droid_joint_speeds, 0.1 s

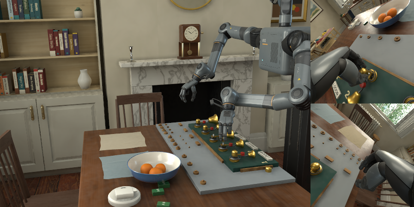R joints 77 91 -124 119 8 -26 102, 505 -321 182, -1 0 -100, 100 4 -1, 31, tips 17 23 123, 26 71 125, 6 71 124, -13 40 67. L joints 17 38 -57 108 4 -105 122, 466 204 106, 0 0 -100, -44 -90 0, 18, tips 16 -28 123, 25 -62 125, 6 -64 124, -13 -42 57. Torso joints 764. Base. Camera 1011 1602 654, -14 -96 -24, -99 15 -3

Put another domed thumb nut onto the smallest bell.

[0.01, 0.00, 0.00, 0.01, 0.01, -0.01, 0.00, 0.68, 0.000, 0.000, 0.000, 0.000, 0.000, 0.000, 0.000, 0.000, 0.000, 0.000, 0.000, 0.000, 0.00, -0.01, -0.01, -0.06, 0.00, 0.06, 0.00, 0.97, 0.000, 0.000, 0.000, 0.000, 0.000, 0.000, 0.000, 0.000, 0.000, 0.000, 0.000, 0.000, 0.000, 0.000, 0.000, 0.00]
